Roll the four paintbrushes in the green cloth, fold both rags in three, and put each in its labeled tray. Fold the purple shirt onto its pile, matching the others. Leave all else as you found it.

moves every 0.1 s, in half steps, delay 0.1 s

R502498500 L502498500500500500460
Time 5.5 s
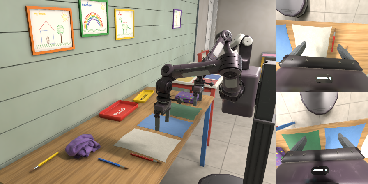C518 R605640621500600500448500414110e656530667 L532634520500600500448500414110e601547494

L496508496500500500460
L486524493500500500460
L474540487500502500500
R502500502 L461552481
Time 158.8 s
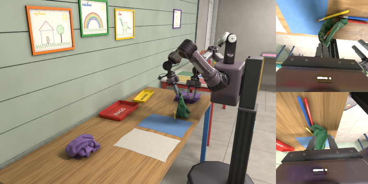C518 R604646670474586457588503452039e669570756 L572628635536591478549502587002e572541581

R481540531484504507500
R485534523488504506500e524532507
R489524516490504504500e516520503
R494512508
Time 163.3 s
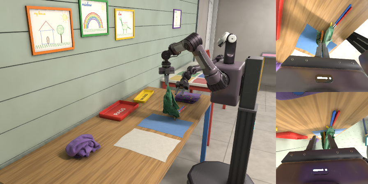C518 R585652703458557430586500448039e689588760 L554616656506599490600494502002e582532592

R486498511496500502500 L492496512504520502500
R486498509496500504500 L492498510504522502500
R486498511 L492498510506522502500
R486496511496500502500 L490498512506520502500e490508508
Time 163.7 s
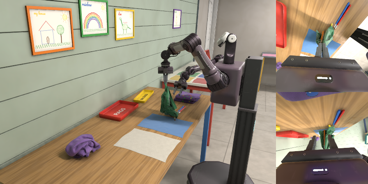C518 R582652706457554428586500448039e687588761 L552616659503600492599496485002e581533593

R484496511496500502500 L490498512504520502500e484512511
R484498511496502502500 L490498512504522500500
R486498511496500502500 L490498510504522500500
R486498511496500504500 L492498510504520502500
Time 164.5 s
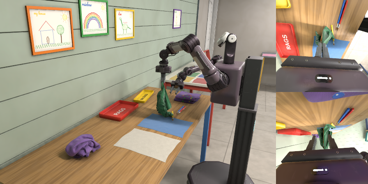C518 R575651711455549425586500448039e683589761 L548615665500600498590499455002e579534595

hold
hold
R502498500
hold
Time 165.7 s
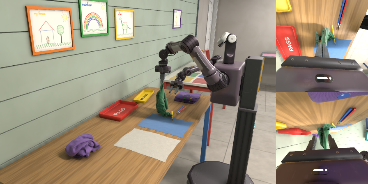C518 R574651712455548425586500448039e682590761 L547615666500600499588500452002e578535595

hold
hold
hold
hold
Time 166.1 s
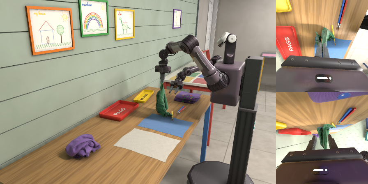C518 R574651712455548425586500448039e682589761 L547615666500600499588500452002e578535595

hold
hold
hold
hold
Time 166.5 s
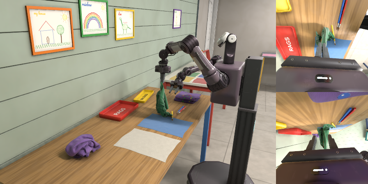C518 R574651712455548425586500448039e682590761 L547615666500600499588500452002e578535595

hold
hold
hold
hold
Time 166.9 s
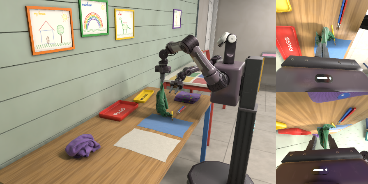C518 R574651712455548425586500448039e682590761 L547615666500600499588500452002e578535595

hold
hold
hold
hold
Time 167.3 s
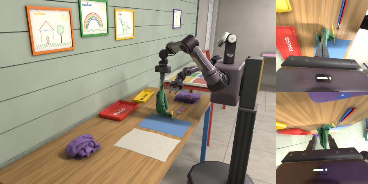C518 R574651712455548425586500448039e682590761 L547615666500600499588500452002e578535595

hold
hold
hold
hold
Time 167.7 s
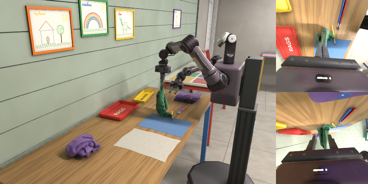C518 R574651712455548425586500448039e682590761 L547615666500600499588500452002e578535595

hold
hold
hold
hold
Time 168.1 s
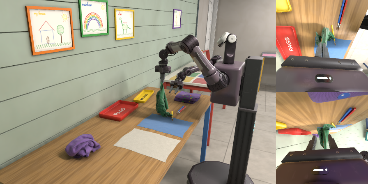C518 R574651712455548425586500448039e682590761 L547615666500600499588500452002e578535595

R498498492500500500486 L500498496502506500500
R496498488 L500496496502510500500
R493498482 L502494496500512500500
R491498480 L502492498500516500500
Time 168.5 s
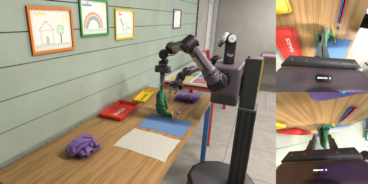C518 R574651711455548425586500448039e681590761 L547615666500600500586500448002e578535595

R489498480 L502492498500518500500
R489498480 L500494498500518500500
R491498480 L500494496500516500500
R491496480 L502494496500516500500
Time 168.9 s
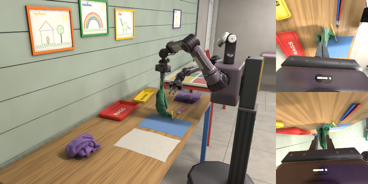C518 R571651707455548425586500448025e679590761 L547614666500600500578500438002e580534595

R489496478 L502494498500518500500e498502506
R489496480 L502492498500518500500
R489498480 L500492498500518500500e494504506
R491498480 L502492498500516500500e494504506
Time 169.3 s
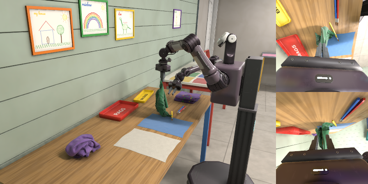C518 R569650704455548425586500448025e676590761 L547612666500600499570500428002e580533595

R491498480 L502494496500516500500e498502506
R491498480 L502494496500518500500
R491498480 L502494498500518500500
R491496480 L502492498500516500500
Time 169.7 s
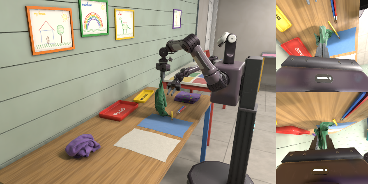C518 R567650700455548425586500448025e673590760 L547611666500600499560500420002e580533595

R489496480 L500492498500516500500
R489498480e480498497 L500494498500516500500
R491498482e482498497 L502494496500516500500
R491496484e486496501 L502494496500514500500
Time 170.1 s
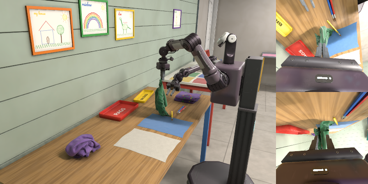C518 R564650696455548425586500448025e670590760 L547610666500600499549499413002e582533596

R495498486 L502496498500512500500
R496500490 L502498498500508500500
R498500494
hold
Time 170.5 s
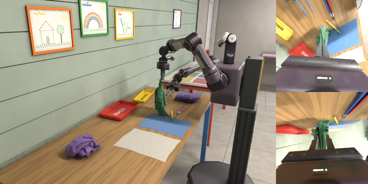C518 R563650693455548425586500448025e667590760 L547609666500600499541499409002e583532596

hold
hold
hold
hold
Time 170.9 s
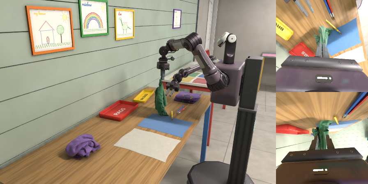C518 R563650693455548425586500448025e667590760 L547609666500600499541499409002e583532596

L500498498500502500500
hold
hold
hold
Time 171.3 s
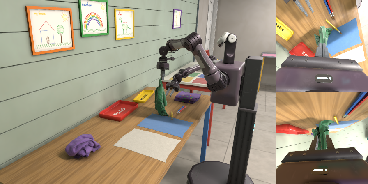C518 R563650693455548425586500448025e667590760 L546609666500600499540499409002e583532596

hold
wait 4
R498502488500500500510
R491504476502500500500
R487508464
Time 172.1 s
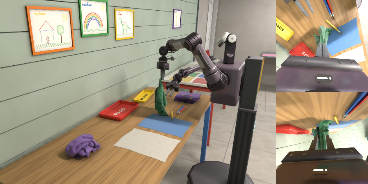C518 R562650692455548425586500448025e667590759 L547609666500600499540499409002e583532596

R484512459502500498500
R484514457504500498500
R482512457
R480510459
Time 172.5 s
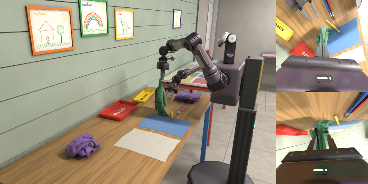C518 R559653684455550426586500448035e660592758 L546609666500600499540499409002e583532596

R481510461
R481510463502502500500e462500487
R483508467e466500487
R485506475500500500500
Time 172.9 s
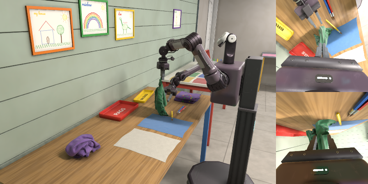C518 R554656675455551426585500448035e653593755 L546609666500600499540499409002e583531596

R489504480
R496500488
hold
L504498498
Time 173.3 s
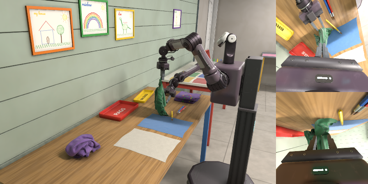C518 R552657671455551426585500448035e648594753 L546609666500600499540499409002e583532596

hold
hold
hold
hold
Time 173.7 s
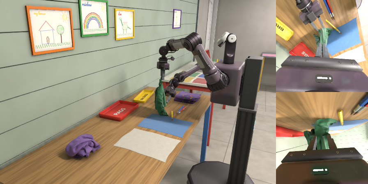C518 R552657671455550426585500448035e649594753 L547609666500600499540499409002e583531596

R502498500500500500464
hold
hold
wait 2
R502500498
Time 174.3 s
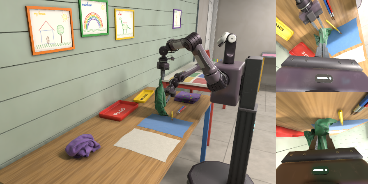C518 R552657671455550426585500448020e649594753 L547609666500600499540499409002e583531596

hold
hold
hold
hold
R507490514504500498500 L500498500500486502500
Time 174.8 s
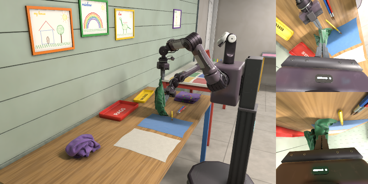C518 R552657671455550426585500448001e649594753 L547609666500600499540499409002e583531596

R513480528508500496500 L498498500500472502500
R515478531508500496500 L498496500502468500500
R515478531508500496500 L498496500502470500500
R513478532508500496500 L498496500500468500500
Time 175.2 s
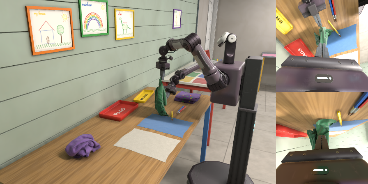C518 R554653677456555429585500448001e652590755 L546609666500600500557500418002e582532596

R513478532508500496500 L498496500500468500500
R515480531508500494500 L498498502500468500500
R515478531508500494500e510474500 L498496500500468500500
R513478532508500496500e512470500 L498496502500468500500
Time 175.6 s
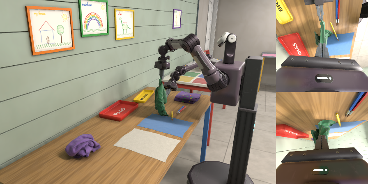C518 R557649684459561432585500448001e656586756 L545608667500600499576500435002e580533597

R511476532508500496500 L496496502500468502500
R507476532510500498500 L494496506502468504500
R503474532514502499500 L492494510506468504500
R501474532514502499500 L492494512508466504500
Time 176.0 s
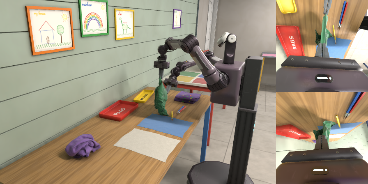C518 R559644692460566437585502447001e659580756 L544607668498600500589502455002e579535598

R499472532514502499500 L490494512508466506500e498502506
R499472532514504499500 L489492514506466506500e506498512
R501470532514504499500 L491492516506466506500e501500514
R499472532514504499500 L491494516506466506500
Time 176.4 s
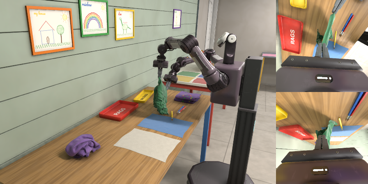C518 R558638699458573445584507446001e662574755 L541606672494600505598507480002e579535598

R499472532514502499500 L488494512508466504500
R499472532514502499500 L488494512508466504500
R499470532514504499500 L488494512506468506500
R499472532514504499500 L489492514506468506500
